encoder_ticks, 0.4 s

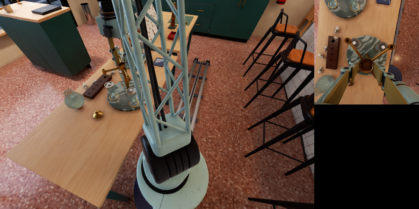R joints 44 18 120 0 42 45, 460 -410 279, 0 0 -100, -100 -3 0, 53. Torso joints 54. Base. Camera 9 140 727, 24 -58 -78, -93 -38 0
2545,2254,3410,2048,2527,2557,53,54,0,0,2048

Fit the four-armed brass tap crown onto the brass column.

2545,2255,3413,2048,2522,2557,43,54,0,0,2048
